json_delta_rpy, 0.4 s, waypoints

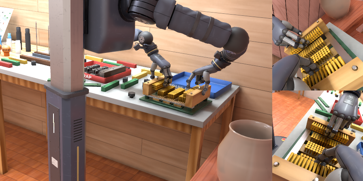R 437 -213 80, -32 -6 -94, -20 98 0, 53, tips 15 12 125, 24 80 126, 7 80 126, -10 43 56, -22 42 51. L 395 -22 79, -1 -1 -100, -22 98 0, 53, tips 15 -13 124, 24 -81 126, 6 -81 125, -10 -43 56, -22 -42 51. Base. Camera -775 -1063 561, 66 68 -32, 73 -68 6

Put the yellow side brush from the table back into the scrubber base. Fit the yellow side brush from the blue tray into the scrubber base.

{"right": {"position": {"x": 0.1, "y": -0.1, "z": 3.3}, "grip": 0.64, "thumb": {"thumb_x": -0.2, "thumb_y": -5.1, "thumb_z": -0.1}, "index": {"index_x": 0.0, "index_y": 5.4, "index_z": -0.1}, "middle": {"middle_x": 0.0, "middle_y": 5.4, "middle_z": 0.1}, "ring": {"ring_x": -0.1, "ring_y": 0.2, "ring_z": -0.1}, "little": {"little_x": 0.7, "little_y": -0.8, "little_z": 0.7}}, "left": {"position": {"x": 0.4, "y": -0.2, "z": 2.5}, "grip": 0.65, "thumb": {"thumb_x": 0.0, "thumb_y": 5.0, "thumb_z": 0.2}, "index": {"index_x": -0.1, "index_y": -5.5, "index_z": 0.1}, "middle": {"middle_x": 0.0, "middle_y": -5.4, "middle_z": 0.2}, "ring": {"ring_x": -0.1, "ring_y": -0.2, "ring_z": -0.3}, "little": {"little_x": 0.7, "little_y": 0.8, "little_z": -0.2}}, "base": {"forward": 0.2, "left": 0.0, "turn_left": 0.0}}
